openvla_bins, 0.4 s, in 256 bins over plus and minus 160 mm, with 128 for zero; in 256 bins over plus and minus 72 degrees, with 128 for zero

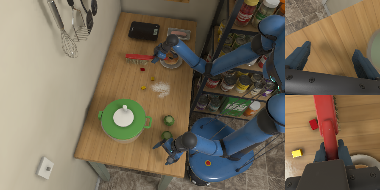R 76 -237 1528, -44 37 82, 11 -88 46, 26. L 101 314 1209, -50 48 72, -62 -78 8, 94. Camera 1275, 1 -50 -87

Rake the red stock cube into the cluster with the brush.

128 131 133 128 127 126 45 128 128 128 128 128 128 255
